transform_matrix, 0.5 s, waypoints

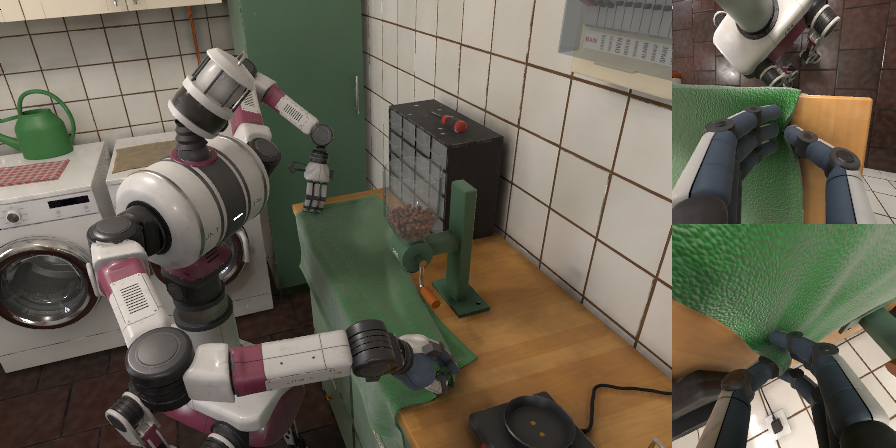R 739 -88 920, 34 65 -68, -57 72 40, 0, tips 0 -4 145, 23 -6 143, 0 13 149, -23 -5 143. L 136 434 901, -4 -40 -92, -67 69 -28, 5, tips 0 10 140, 23 -13 144, 0 -13 144, -23 -13 144. Camera 920 -774 1640, -43 76 -49, 88 47 -6
right matrix: -0.745 -0.574 0.339 0.739 -0.255 0.715 0.651 -0.088 -0.616 0.399 -0.679 0.920; gripper: 0.000; thumb: 0.000 -0.004 0.145; index: 0.023 -0.006 0.143; middle: 0.000 0.013 0.149; ring: -0.023 -0.005 0.143
left matrix: -0.743 -0.668 -0.036 0.136 -0.601 0.691 -0.401 0.434 0.293 -0.277 -0.915 0.901; gripper: 0.005; thumb: 0.000 0.010 0.140; index: 0.023 -0.013 0.144; middle: 0.000 -0.013 0.144; ring: -0.023 -0.013 0.144

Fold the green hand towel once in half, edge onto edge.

right matrix: -0.745 -0.574 0.340 0.739 -0.254 0.715 0.651 -0.088 -0.616 0.399 -0.679 0.920; thumb: 0.000 0.010 0.138; middle: 0.000 -0.002 0.143; ring: -0.023 -0.005 0.144
left matrix: -0.747 -0.664 -0.025 0.139 -0.595 0.685 -0.419 0.431 0.296 -0.298 -0.908 0.904; gripper: 0.006; thumb: 0.000 0.011 0.143; index: 0.023 -0.012 0.145; middle: 0.000 -0.013 0.145; ring: -0.023 -0.012 0.145
